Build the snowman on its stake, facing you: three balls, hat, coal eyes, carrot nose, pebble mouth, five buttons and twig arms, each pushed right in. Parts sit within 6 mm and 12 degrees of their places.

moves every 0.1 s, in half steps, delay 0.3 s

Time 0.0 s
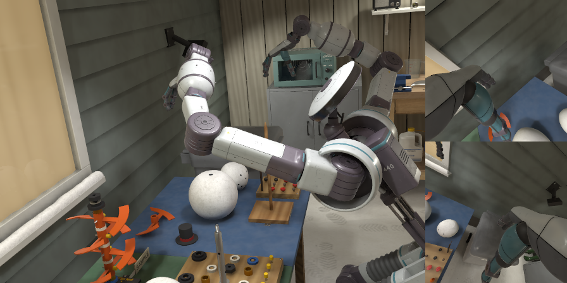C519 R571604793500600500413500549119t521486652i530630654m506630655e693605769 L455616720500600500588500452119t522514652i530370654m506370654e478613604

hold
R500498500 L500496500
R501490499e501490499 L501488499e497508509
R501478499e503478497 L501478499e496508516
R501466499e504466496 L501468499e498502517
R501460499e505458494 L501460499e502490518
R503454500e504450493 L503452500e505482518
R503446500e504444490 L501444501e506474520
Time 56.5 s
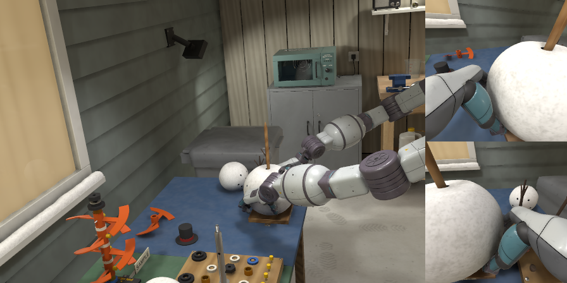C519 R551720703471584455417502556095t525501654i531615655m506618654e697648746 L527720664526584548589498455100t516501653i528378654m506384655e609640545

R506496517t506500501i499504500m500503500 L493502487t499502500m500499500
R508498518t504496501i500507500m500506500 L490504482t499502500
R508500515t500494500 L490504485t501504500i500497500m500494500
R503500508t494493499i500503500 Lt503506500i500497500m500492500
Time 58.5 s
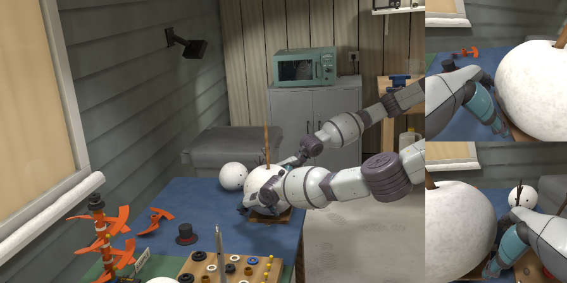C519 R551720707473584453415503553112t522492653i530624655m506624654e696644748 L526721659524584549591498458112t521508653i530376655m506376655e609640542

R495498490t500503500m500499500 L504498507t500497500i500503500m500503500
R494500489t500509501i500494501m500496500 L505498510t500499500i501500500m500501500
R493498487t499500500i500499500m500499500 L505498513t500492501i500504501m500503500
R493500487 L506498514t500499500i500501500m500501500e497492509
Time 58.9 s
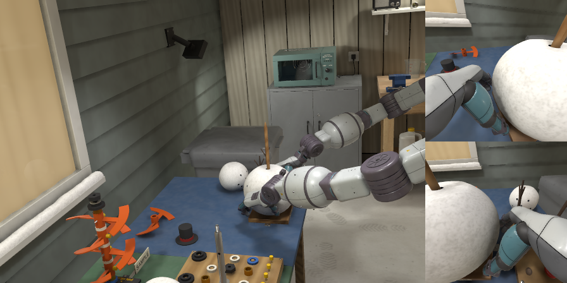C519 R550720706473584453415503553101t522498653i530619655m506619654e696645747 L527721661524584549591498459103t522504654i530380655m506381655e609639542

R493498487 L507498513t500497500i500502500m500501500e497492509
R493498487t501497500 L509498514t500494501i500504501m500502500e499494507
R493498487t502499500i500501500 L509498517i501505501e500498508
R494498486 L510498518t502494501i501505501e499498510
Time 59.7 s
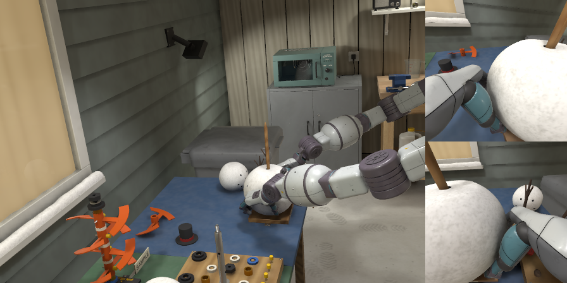C519 R548720702473584453416503554104t517494652i527620654m506618654e694649745 L528721664524584549592497460096t516499654i527380655m506384655e609638543

R497480489t509506502i504496501 L512482517e496486504
R497480489t510506502i505496502 L512482517t507496501i503505501
Rt511507502i505495502 Lm500501500
Rt512508502i506494502 L512492514500502500500t508494501i503506501m500501500
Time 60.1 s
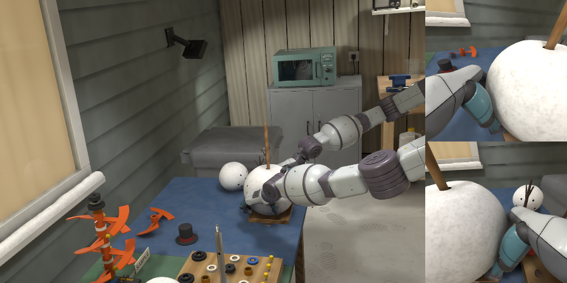C519 R548720702473584452416503554105t516494652i527621654m506618654e694648745 L528720664524584550592498460099t513500653i527379654m506384655e608637542

Rt513508502i505493501 L510494515t508495501
R495488487t507507502i502496501m500499500 Lt508497501i503504501m500499500
Rt505509502i501495501m500498500 Lt508499501i503503501
R500488486501502501500t505510502i501494501m500497500 L510492515499504501500t508501501i503501501m500498500
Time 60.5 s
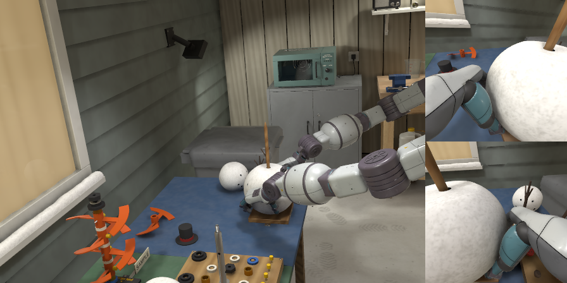C519 R548719702473584452416503554105t517494652i529621654m506618654e694648745 L528720664524583550592498460097t513499653i527380654m506384655e608637542

R505490483503508503500t506509502 L508490515499510501500t508501501
R507492484503510503500i502494501m500499500 L505494515499512501500t508501501i503502501
R502494486t508507502i502495501 L506496514t509497502i503504501
R500498492t508505502i503496501m500501500 L507500513t509492502i503507502m500501500
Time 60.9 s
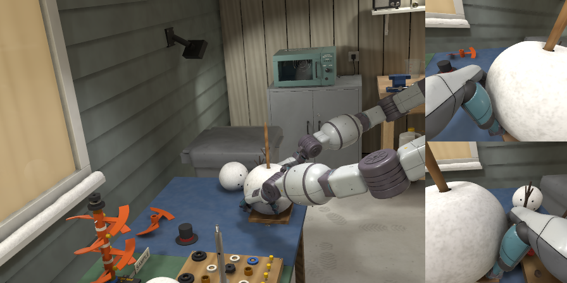C519 R548719701472584453417503556102t513496652i527621654m506615654e695649745 L528720665525583549591498458103t513503652i527377654m506383655e609638543

R501500496t508504501i503497501 L506504505t508489503i503509502m500502500
R503502500t507503501i503498501 L503504503t508488502i503510502
R506500503m500501500 L501504499t507490502
R504498504t504502501 L501498501t506494501i502507501
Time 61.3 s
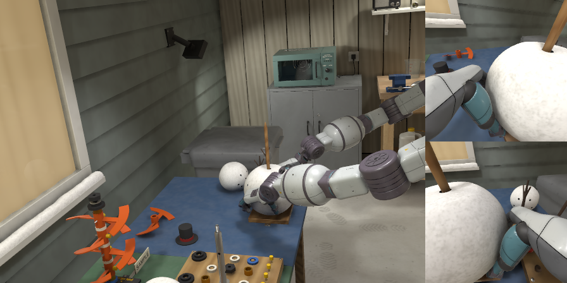C519 R549720701470584454418503558102t515496653i528621654m506616654e696651744 L528720664527583548589498455103t515503653i527376654m506383655e610640545

Rt503501501 Lt505498501i501504501
R500498500500500500500m500501500 Lt503501501i501501501m500499500
Lt503503500i501499500m500498500
Rt500505500i501497500m500499500 Lt504503500
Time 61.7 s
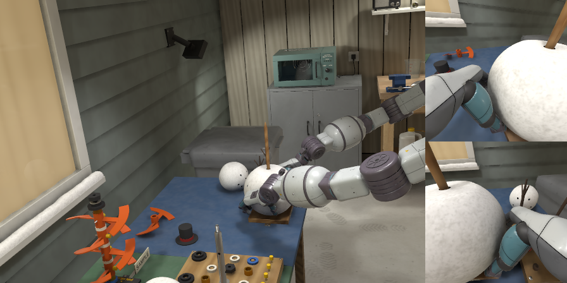C519 R550720702470584455418502558101t519497653i530620655m506616654e697650744 L527721663526584548589498455094t518497654i529382655m506384655e610640545

Rt499508501i500495501m500498500 L502498504t504498500i501503500m500499500
R501498501t499508501 L500498500t503493501i501505501m500502500
R503498506t500504501i500498501m500499500 L497498497t503494501
R506500511t501498500i500501500m500501500 L494500492m500503500
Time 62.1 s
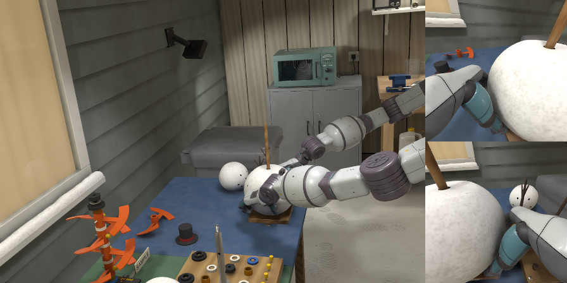C519 R550720702470584454418502558098t518499653i530618655m506616654e697650744 L527721664526584548589498455099t519501654i529380654m506383655e610640545

R508502515t501495499i500503499 L493502487t502498500m500501500
R510506518t501495499i500503499m500503500 L491504483t501502500i500499500m500498500
R510504518t502492499i500506499m500507500 L490504482t500508499i500494499m500494500
R507502513t503493500i500506500m500508500 L491502486t500512499i500492499m500491500
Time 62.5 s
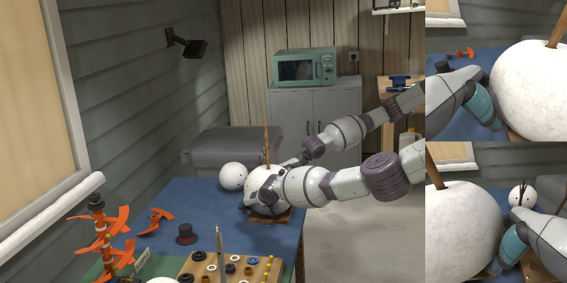C519 R551720704470584454418502558096t517501654i530618655m506616654e698649745 L526721662526584548589498455091t521496654i530385655m506385655e610641545

Li500493499
Rt502498500
hold
hold
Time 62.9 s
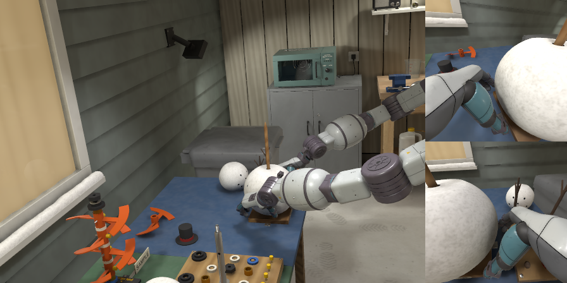C519 R553721706470584454418502558112t520492653i530625654m506624654e699648746 L525722660526584548589498455109t521507653i530377655m506377655e610642544

R496496502500496500500 L503496500499496499500
R492494506500492500500 L504492498500494497500e491480486
R490494507500492500500 L506492497500494500500
R493496504500494500500 L506496497500496500500
hold
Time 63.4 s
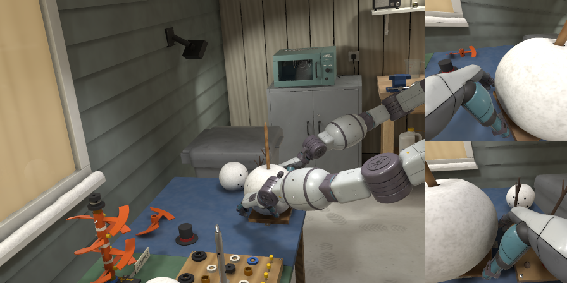C519 R552721707471584454417502556112t521492653i530625655m506624654e698646747 L526722660526584548590497457112t521508653i530376654m506376655e610640543

hold
hold
hold
hold
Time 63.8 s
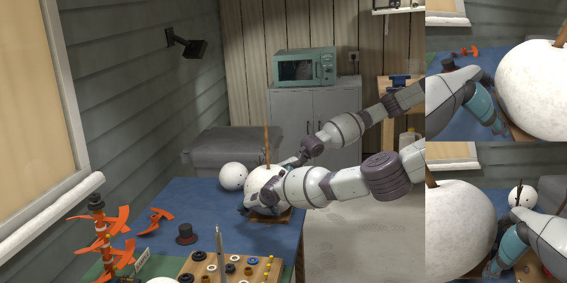C519 R551720707473584453415502553112t521492653i530625655m506624654e697645748 L526721659525584549591497458112t521508653i530376654m506376655e609638541

hold
R498496496t501505500i500496500m500496500 L502498504500498500500t500497500i500504500m500503500
R497496492t501506500i500495500m500495500 L504498507t500495500i500506500m500505500
R495496490i500495500m500495500 L506498511
R494500492t500503500i500499500m500499500 L505500510t500498500m500501500
R493500490t500501500i500499500m500498500 L506500511t500492501i500506501m500503500
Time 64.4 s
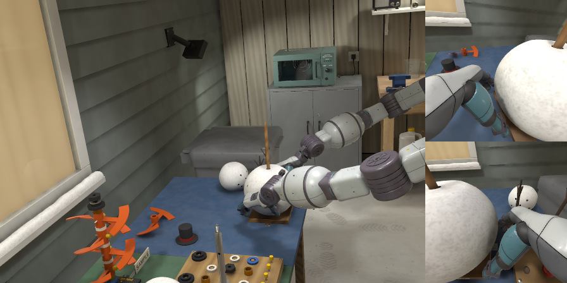C519 R551720706473584453416502553105t521496653i530621655m506621654e696645747 L527721660525584549591497459106t521505654i529380654m506379655e608638541

R494500489m500499500 L506500511t500499500i500501500m500501500
R494500486t500499500 L506500511i500499500
R494500486e493502496 L506500511
R494500486e491502497 L509500514t500502499i501498500
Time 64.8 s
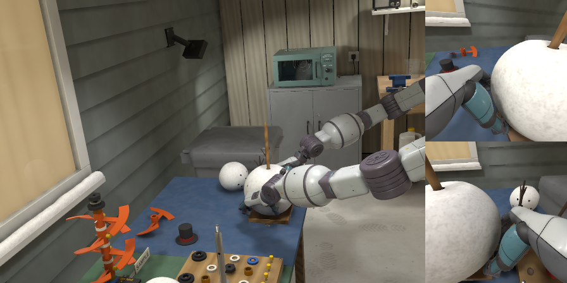C519 R550720705473584453416502553100t522498653i530619655m506619654e695647746 L528721662525584549591497459096t521499654i529385655m506382655e608638542

R493498487e493504496 L508498515t501501500
R494498486t503502501i501499500e496512493 L510500518
R491494486499500501500e496510493 L510496518t504499501i502503501
R494492486t505504501i503498500 L510494515i502504501
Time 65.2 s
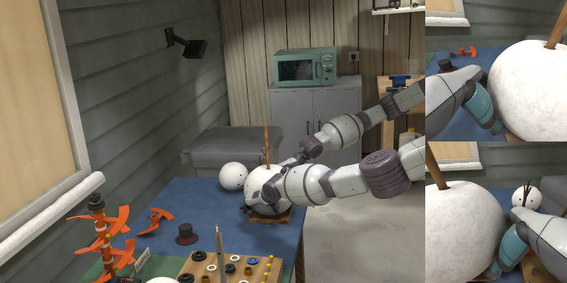C519 R549720702473584453416502553103t519496653i528620654m506619654e694647746 L528721664525584549591497459103t518504653i529379654m506382655e609638543

R495488487t507505501 L510490512t507496501i503506501
R497484489i504497501 L512486514t506495502i502506502m500501500
R497478489t509505501i505496501 L512482514500502503500t505491502i502508502m500502500
Rt510505502i505495502 L512482514t505490502
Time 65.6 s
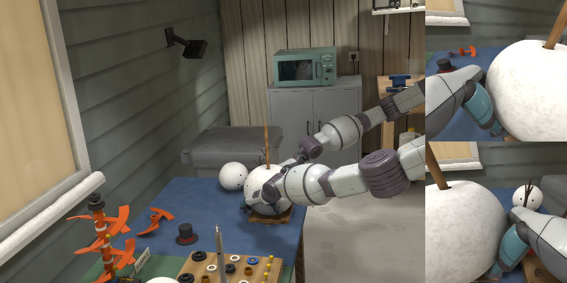C519 R548720702473584453416503554104t517496652i527621654m506619654e694648745 L529721664525583549592497460106t516506652i528378654m506382655e608637543

Rt511506502i505494502 Lt506489502i503510502m500502500
Rt512507502i505494502 Lt506489502
Rt513507502i505493501 Lt507492502i503508502
Rt513508502i505492501 Lt507495502i503507502
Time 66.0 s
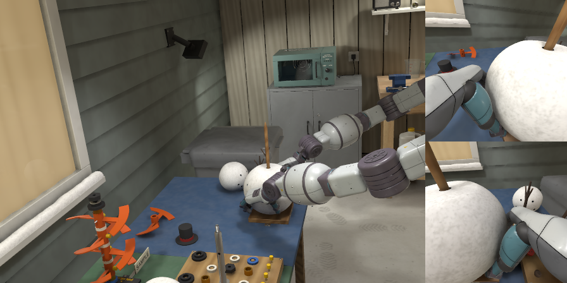C519 R548719702472584453416503554104t517495652i528621654m506619654e694647746 L529720664524583550592498460102t514503652i527378654m506384655e608636542

Rt514508502i505492501 Lt507497501i503505501m500499500
R498488487t514509502i505491502 L512492514t507498501
R498492487t514509502 L512494514
R498496487t515510502 L512500514m500499500
R498500490i504490502 L510504512t508498502i503504502
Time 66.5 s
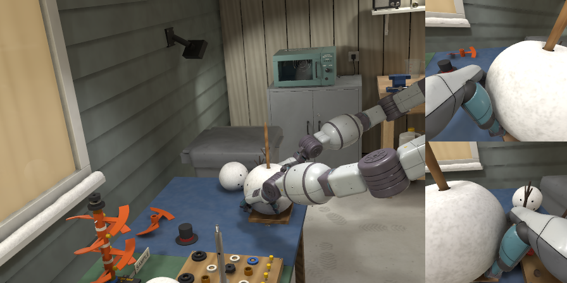C519 R548719702472584453416503554104t518495653i529621654m506619654e694647746 L528720664524583550592497460102t514503652i526378654m506384655e608637542

R500498494t514511502 L509504508m500499500
R501496499t514511502i503490501 L506500505
R501496501 L504500501t507493502i503508502
R502496504t510510501 L501502499t505489502i503511502m500502500
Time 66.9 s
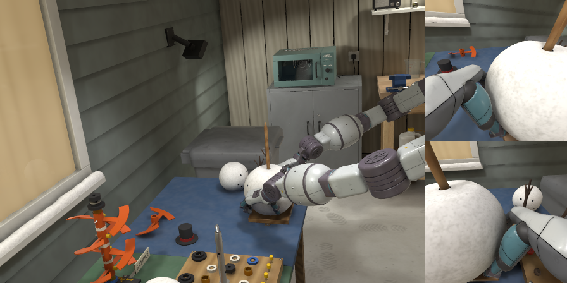C519 R549720702473584453416502554103t521496653i531619655m506619654e695648745 L528721664524583550591497460105t514505652i526377653m506383655e608638543

R502496504i501496501 L500502497t505484502i502514502m500504500
R502498507t507506501i500499501 L498502496t504486502
R503498511t505504500i500501500 L495500490t503493501i501507501
R508500515t503501501i499505500m500502500 L494500486t502498500i501503500m500499500
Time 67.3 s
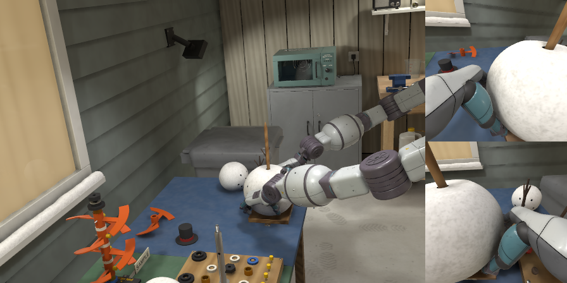C519 R550721703473584453415502553094t526501654i533612655m506619654e695647746 L528721663524583550591498459099t518501654i528380654m506383655e609638542

R510502518t501495501i498511499m500505500 L491502483t502506500i501497500m500495500
R508504515t498492500i497511499m500505500 L492504485t501514499i501490500m500491500
Rt494491499m500504500 Lt500515499i501489500m500491500
R500498503t493494498 Li500493499
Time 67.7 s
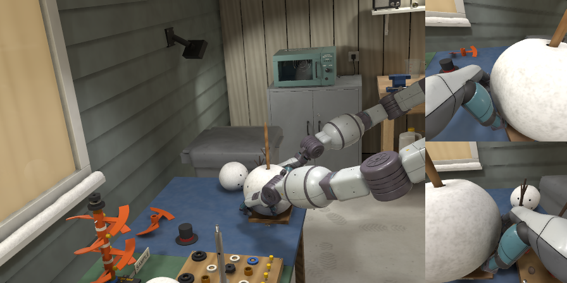C519 R551721705472584453415502553094t530503655i532615656m506619654e697645747 L527722661524584549591498459085t521492655i529388655m506386655e609639541

Rt494496499 Lt500504499
L499498499
R501496501 L496494499i500499500
R508480497500510500500 L484478502500508500500
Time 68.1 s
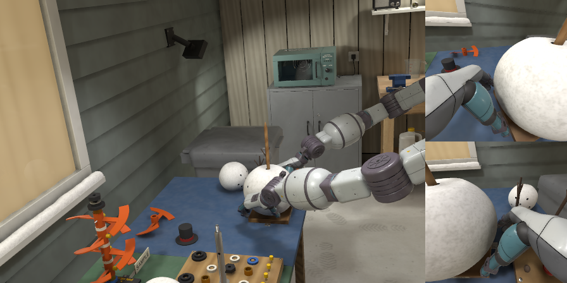C519 R552721707472584453415502553111t524493654i530624655m506624654e697645748 L526722659524584549591498459111t521508654i530377655m506376655e609640541

R520460494500518500500 L473456505500520500500
R527436492500524500500 L471430508500526500500e493478543
R527418495500524500500 L473414505500524500500e485460536
R517404497 L479400502499514501500
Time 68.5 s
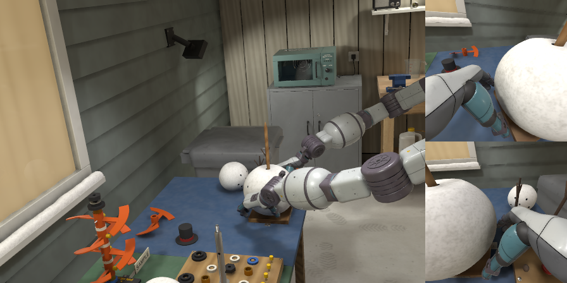C519 R553719707471584454418502557112t522492654i530624655m506624654e700645748 L525720659526584548590498456112t521508653i530375655m506376655e609640544

R508398500e501432531 L489398495
R504396504e495420534 L494398492
R502398504e495420531 L494400492
R503414503e496430524 L496410496
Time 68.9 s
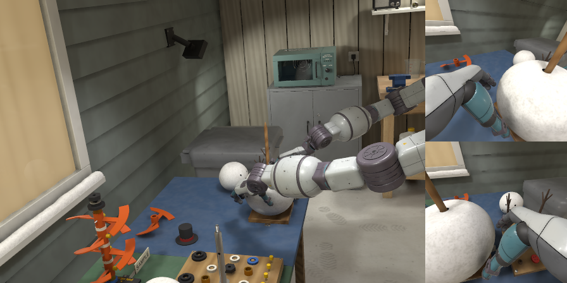C519 R557703706464584458426502567112t522492654i530624655m506624654e704638752 L520703660532584544583498444112t521508653i530376655m506376655e606631546

R502432504500500500500e498444517 L499430499
R503464503 L500460500
R500486503
hold
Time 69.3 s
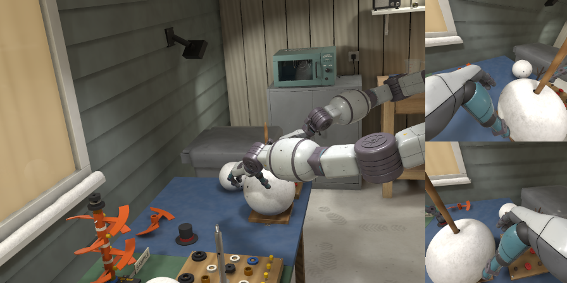C519 R558684707465584458426502567112t522492654i530624655m506624654e703624757 L519684659532584544583498444112t521508653i530376655m506376655e602620539

R497498500
L499496499
hold
hold
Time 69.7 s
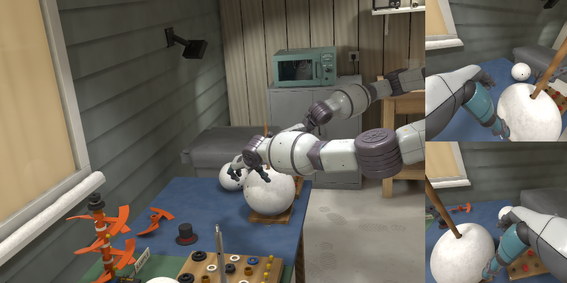C519 R558681707465584458426502567112t522492654i530624655m506624654e703622757 L519681659532584544583498444112t521508653i530376655m506376655e602620539

R503500500
L500500500
R500500500
hold
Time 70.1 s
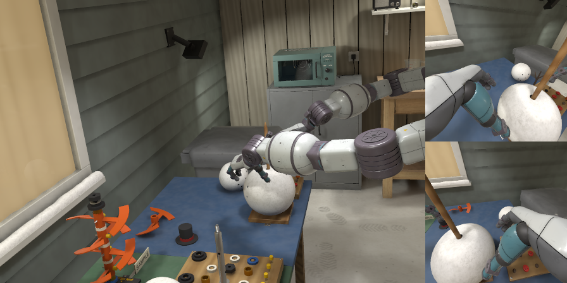C519 R558681707465584458426502567112t522492654i530624655m506624654e703622757 L519680658532584544583498444112t521508653i530376655m506376655e602620539

hold
R500500500 L500500500
L501500499
R500500497 L501500496
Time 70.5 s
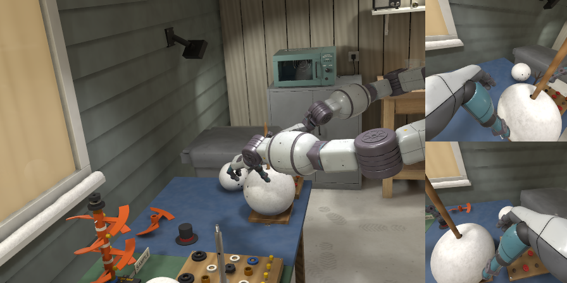C519 R558681707465584458426502567112t522492654i530624655m506624654e703622757 L519681658532584544583498444112t521508653i530376655m506376655e602620538

R498500493 L500500492 B500499499
R498500490 L498500490 B501498498
R498500487 L500500489 B501497497
R498500487500498500500 L500500486 B501496497
R497500483 L499500480500498500500 B501495496
